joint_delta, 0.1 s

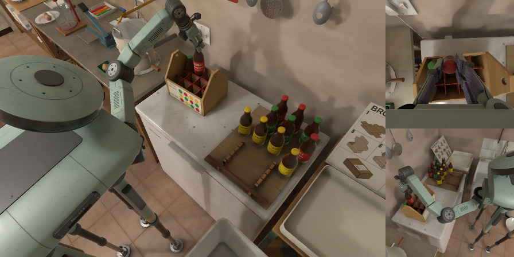R joints -51 106 60 78 88 99 -19, 836 86 274, 41 -8 -91, -21 -98 0, 27. Torso joints 618. Base. Camera 42 -525 945, 44 40 -81, 58 -81 -8

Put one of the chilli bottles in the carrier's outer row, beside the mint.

R489482508529506488490474
